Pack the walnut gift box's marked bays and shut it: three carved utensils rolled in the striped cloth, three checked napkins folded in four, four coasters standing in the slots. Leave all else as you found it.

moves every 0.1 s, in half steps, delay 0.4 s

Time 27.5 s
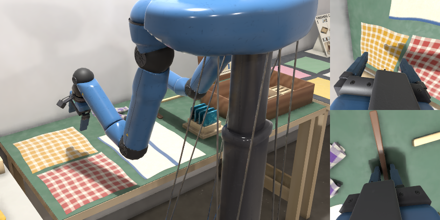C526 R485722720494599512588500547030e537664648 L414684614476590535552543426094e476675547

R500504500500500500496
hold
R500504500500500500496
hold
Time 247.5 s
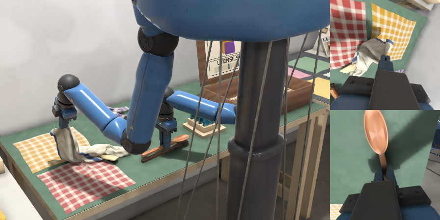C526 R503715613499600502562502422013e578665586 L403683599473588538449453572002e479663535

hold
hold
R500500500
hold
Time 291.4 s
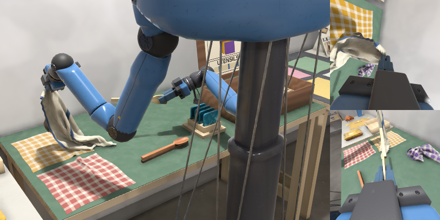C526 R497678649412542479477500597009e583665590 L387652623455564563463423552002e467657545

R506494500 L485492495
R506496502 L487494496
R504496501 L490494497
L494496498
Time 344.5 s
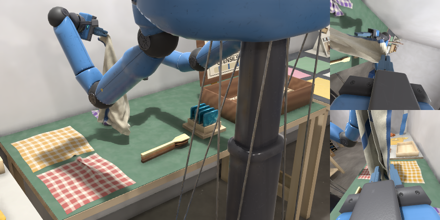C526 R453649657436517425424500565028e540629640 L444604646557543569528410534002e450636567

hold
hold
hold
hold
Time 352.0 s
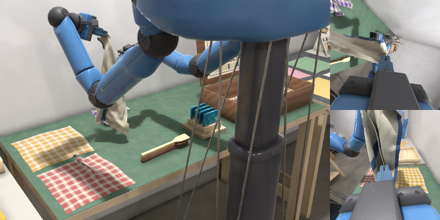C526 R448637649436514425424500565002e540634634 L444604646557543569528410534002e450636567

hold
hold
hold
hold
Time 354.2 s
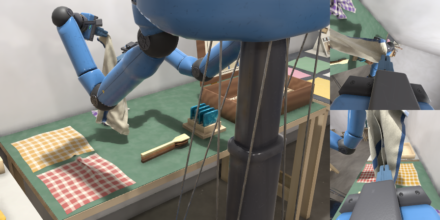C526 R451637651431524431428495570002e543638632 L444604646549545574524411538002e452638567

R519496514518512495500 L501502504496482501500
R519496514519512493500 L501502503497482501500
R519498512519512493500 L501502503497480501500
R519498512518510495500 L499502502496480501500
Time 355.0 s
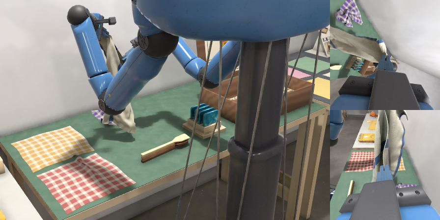C526 R459636657424547455441479578002e549644629 L444605648525551583513414549002e458642566

R519494514519512493500 L501502503495482503500
R519494514519512493500 L501502503496482501500
R514490515518510495500 L501504503496480501500
R512486516518510495500 L501504504496480501500
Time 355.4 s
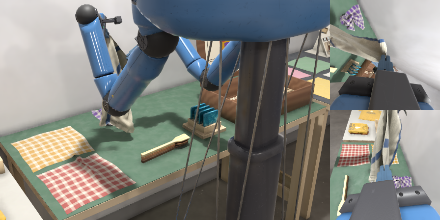C526 R464635660423555468446470579002e551646627 L444606648512553584507415553002e462644567

R511484518519512493500 L500504506496482499500
R509484518519512493500 L502504507496482499500
R509482518518512495500 L501506509496480499500
R509482518518512495500 L501506509496480499500
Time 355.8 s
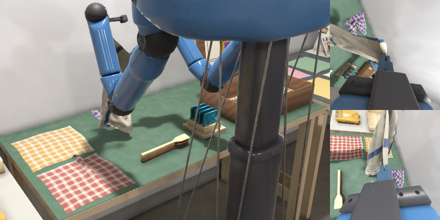C526 R467633664424562483451462578002e552647626 L445607649499556583499417556002e465644569

R509482518518512495500 L501504509496482499500
R512482516518512495500 L501504509496482499500
R512482516519510493500 L500504508496480499500
R509482518519510493500 L501504509496480499500
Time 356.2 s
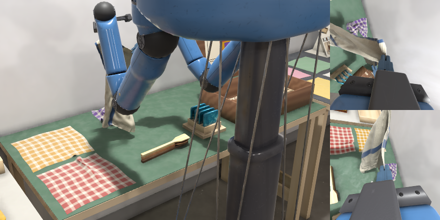C526 R470630668426567499457453577002e550647625 L445608651488558580490419558002e469645571

R509482518518512495500 L501506509496482499500
R511482518518512495500 L501506509496482499500
R511480518520512496500 L502504507496480499500
R510480516521512494500 L502504507496480499500
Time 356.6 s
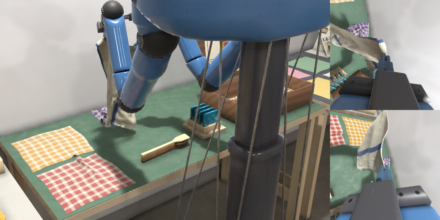C526 R472626672430569515460444573002e549646625 L445609653477561576481421558002e473644574

R510480516519512493500 L502504507496482499500
R512480516518512495500 L502504507494482498500
R510482516516510496500 L502504507496484499500
R509484513514508496500 L502504507496486499500
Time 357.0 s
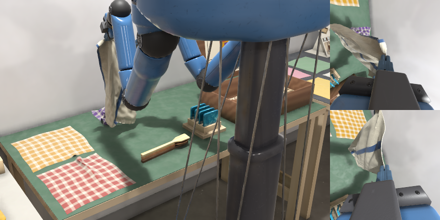C526 R474622676434569531464435568002e547646624 L445611655467563570472423557002e477643577

R507488511511506497500 L501502504498490499500
R505494506507504498500 L501502503500494500500
L500500500500496500500
hold
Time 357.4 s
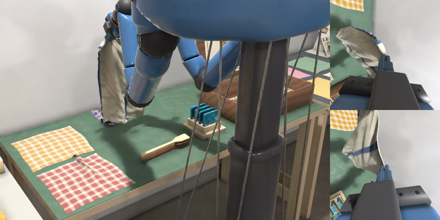C526 R477618679440566545467429562002e545645623 L446612657459566563464425555002e481642580

hold
L501500498
hold
R500498500
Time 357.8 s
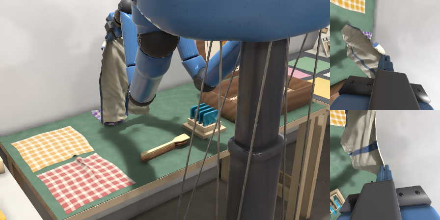C526 R477617681442565549467427559002e544645622 L446612657456566561462425554002e482641581

hold
hold
hold
hold
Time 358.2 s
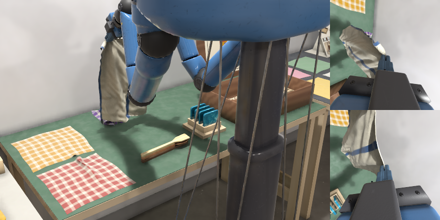C526 R477617681442565549467427560002e544645622 L446612657457566561462425554002e482641581

hold
hold
hold
hold
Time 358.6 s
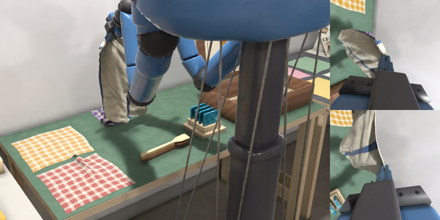C526 R477617681442565549467427560002e544645622 L446612657457566561462425554002e482641581

hold
hold
hold
hold
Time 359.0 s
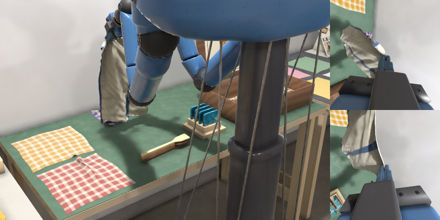C526 R477617681442565549467427560002e544645622 L446612657457566561462425554002e482641581

hold
hold
hold
hold
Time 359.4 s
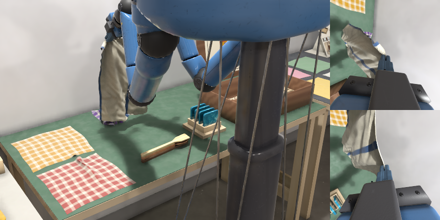C526 R477617681442565549467427560002e544645622 L446612657457566561462425554002e482641581

hold
hold
hold
hold
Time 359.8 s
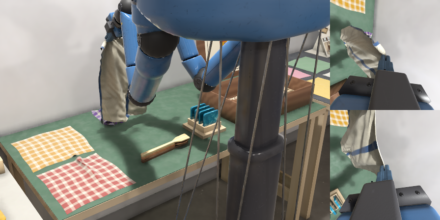C526 R477617681442565549467427560002e544645622 L446612657457566561462425554002e482641581

hold
hold
hold
hold
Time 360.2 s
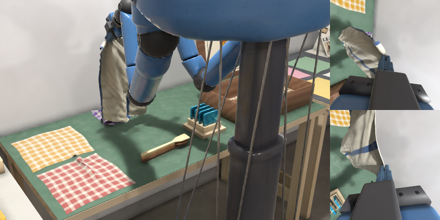C526 R477617681442565549467427560002e544645622 L446612657457566561462425554002e482641581

hold
hold
hold
hold
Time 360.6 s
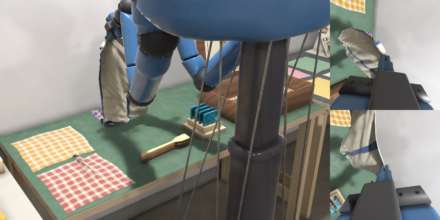C526 R477617681442565549467427560002e544645622 L446612657457566561462425554002e482641581

hold
hold
hold
hold
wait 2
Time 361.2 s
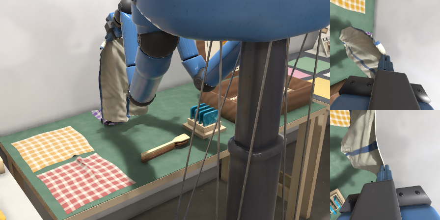C526 R477617681442565549467427560002e544645622 L446612657457566561462425554002e482641581

hold
hold
hold
L500500500
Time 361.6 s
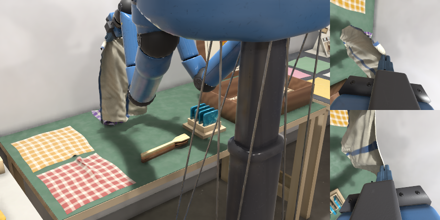C526 R477617681442565549467427560002e544645622 L446612657457566561462425554002e482641581

R499502504 L499502504
R497504510 L497506510
R492508519503502499500 L492510519
R489510528 L488516526
R487516534503502499500 L484522531
R489520536 L484526531
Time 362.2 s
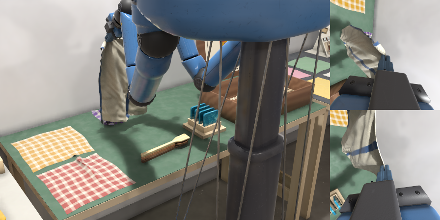C526 R477617681442565549467427560002e544645622 L445613658457566561462425554002e482641581

R491526529501500498500 L488530526
R494530519501500496500 L492536519499500497500
R497538510499500497500 L497540510
R499542502 L501542503498500499500
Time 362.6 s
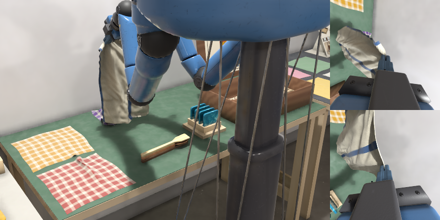C526 R475620688444566550467426559002e544644623 L443617664457567561461425554002e481641581

R504542495499500497500 L506546495496500499500
R508542488497500497500 L510544488497500497500
R512538483497500497500 L514540483497500497500
R518534476497500497500 L515536478497500497500
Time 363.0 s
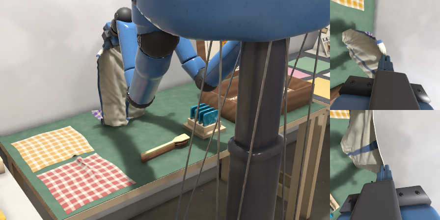C526 R473628692445567550466427560002e545645623 L441625668457568560461426555002e481642579

R521530471495500496500 L520534470495500496500
R522528469495500496500 L523532467495500496500
R523528467495498496500 L523530467495500496500
R523528467 L523532467495500496500
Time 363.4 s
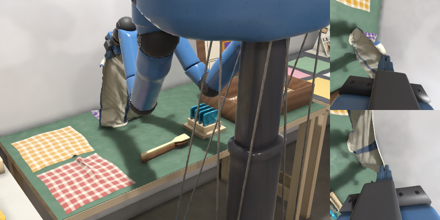C526 R475637689446569548464429561002e549649620 L443635665458570558459429557002e483647574

R523528467497500497500 L524532470495500496500
R525530468495500496500 L525530468497500497500
R525528466495500496500 L523530467497500497500
R525526466495500496500 L523530467495500496500
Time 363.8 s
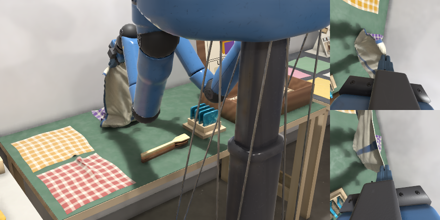C526 R480644682448572546462433563002e553654615 L448642658460573556458432560002e486652568

R523526465495500496500 L525528466495500496500
R523526465497498497500 L526526464495500496500
R525524466497498497500 L526524464
R525522466497500497500 L525524466497500497500
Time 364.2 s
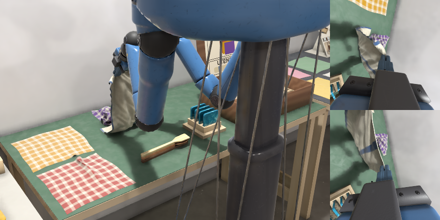C526 R485650675450575543461436565002e559658609 L453649651462575554456434562002e489656561

R526522464497500497500 L526524464495500496500
R526522464497500497500 L526524464
R525524466495500496500 L526524464496500499500
R525524466 L526524464495500496500
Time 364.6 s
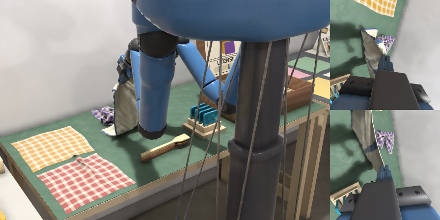C526 R491656667451577541459438567002e565661603 L459655643464578551455437563002e492660553

R525524466497500497500 L526522464495500496500
R526524464495498496500 L526524464497500497500
R526522464 L526524464497500497500
R525522466497500497500 L526522464497500497500
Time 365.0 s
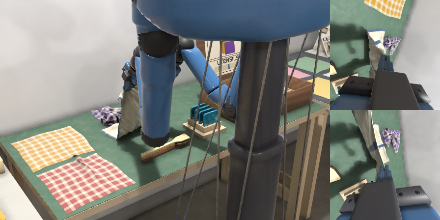C526 R496661659453579539457441569002e571663596 L464660635465580549454440565002e494662545

R525522466497500497500 L528522465497500497500
R526524464497500497500 L526524464496500499500
R526524464496500499500 L526524464496500499500
R526522464496500499500 L526522464497500497500
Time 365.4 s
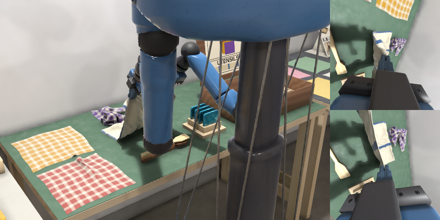C526 R502666651454581536456444570002e578665590 L470665627467582547453443567002e496664536

R526522464497498497500 L526522464495500496500
R524522463497498497500 L526524462
R523522465496500499500 L526522464497500497500
R525522466496500499500 L526522464497500497500
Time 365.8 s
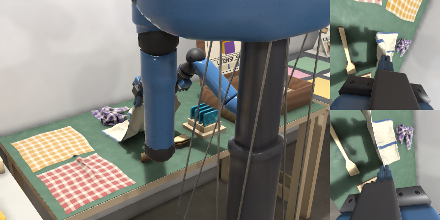C526 R508671644455583534455446571002e586666583 L476671619468583545452445568002e498666527

R525524466497500497500 L526524464497500497500
R525522466497500497500 L526524464497500497500
R525524466497500497500 L526524464
R525526466 L525526466496500499500
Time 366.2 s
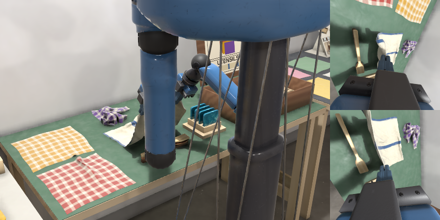C526 R513676636456584532454448572002e595665577 L481676611470585543451448570002e498666518

R523526467496498499500 L525526466497500497500
R523528467496498499500 L525528468497500497500
R521530471497500497500 L521530471497500497500
R518534476497500497500 L518534474497500497500
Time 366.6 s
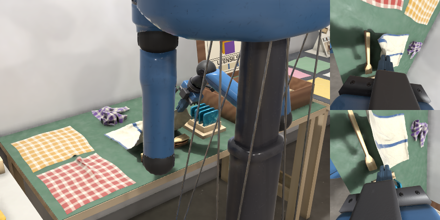C526 R518682628458586530453451573002e604663572 L487681603471586541450450571002e497665508

R514538481495500496500 L515540479495500496500
R510540486495500496500 L511542485495500496500
R505540491495500496500 L507540492495500496500
R504536495 L504536495495500496500
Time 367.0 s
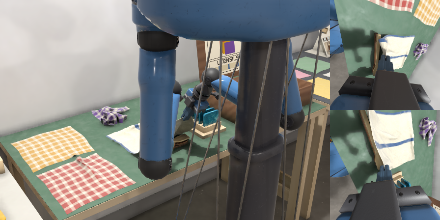C526 R523688621459587528452453574002e614660568 L492688596472588539449452572002e495663500

R503526497497498497500 L501526496
R501514498 L501516498
R501506498
hold
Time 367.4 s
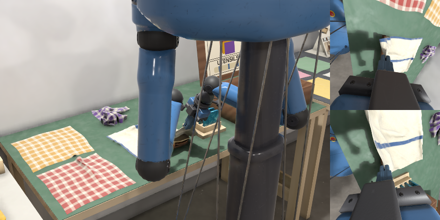C526 R525697619461589525451457576002e617659567 L494697593474590535448456573002e493662496

hold
hold
hold
R500502500 L501502498
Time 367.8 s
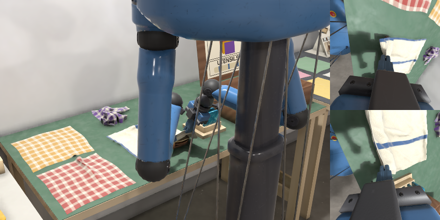C526 R525700618462589524450459576002e617659567 L494700593475590535448457574002e493662495

R501506498 L503506499498500499500
R503514497 L503514497
R504520495498500499500 L504520495
R504524493 L504524493499500497500
R505526491 L504526493
R504528493 L504528493
R504528495498500499500 L504528493
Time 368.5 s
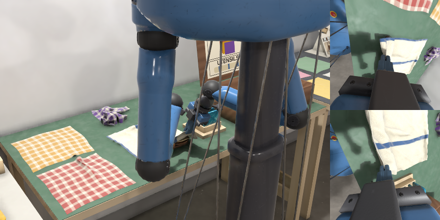C526 R526701618462589524450458576002e618658566 L495701592475591534448458574002e493662495

R506528495 L504528495
R504528495 L503528497
R504526495 L503526497
R503520497 L503522497
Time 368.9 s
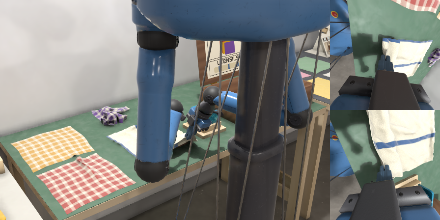C526 R527707616462590523450459576002e620658566 L495707591476591534447459574002e492661494

R503514499 L501514496
R501508498 L501508498
R501504498
hold
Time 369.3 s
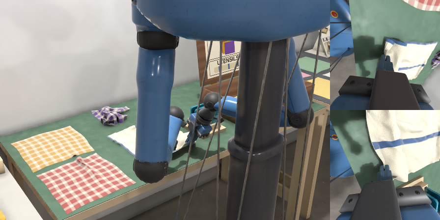C526 R527714615463590522449460576002e621657566 L496713590476591534447459574002e492661493

L500500500
hold
R500500500500500500524 L500500500498500499524
L501500498
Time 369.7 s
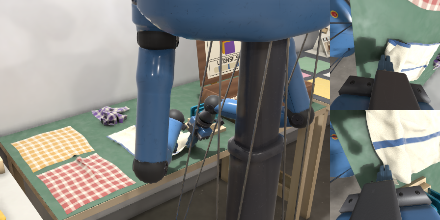C526 R528716615463590522449460576002e621657566 L496716590476591534447459574002e491661492

R501498498 L501498496500500500500
R504496495 L504496495
R504496493 L504496495
R504496493 L504496495
R504496495 L504496493
